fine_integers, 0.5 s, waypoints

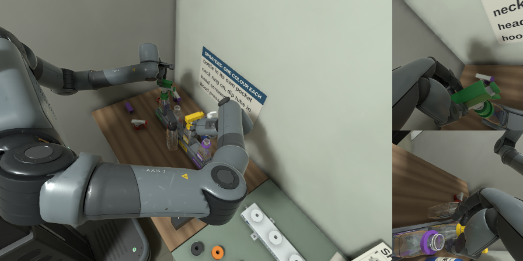R 570 -68 212, 27 31 -91, -70 71 4, 36, tips 17 20 124, 26 73 125, 6 73 125, -15 73 121. L 576 282 255, 0 0 -100, -69 -73 0, 19, tips 17 -29 123, 25 -62 125, 6 -66 124, -14 -58 121. Base. Camera 172 -465 907, 43 48 -77, 81 -58 9
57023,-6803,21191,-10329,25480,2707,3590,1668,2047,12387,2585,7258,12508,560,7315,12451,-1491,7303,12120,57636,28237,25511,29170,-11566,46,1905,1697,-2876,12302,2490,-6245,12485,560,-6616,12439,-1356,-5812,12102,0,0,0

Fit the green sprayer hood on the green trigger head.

56984,-6794,21201,-10330,25478,2702,3593,1678,2028,12389,2619,7211,12507,560,7345,12447,-1526,7233,12116,57737,28285,25233,29758,-9759,-77,442,2300,-6395,10787,2288,-3929,11484,560,-5363,11947,-1387,-5848,12105,-2,0,-3
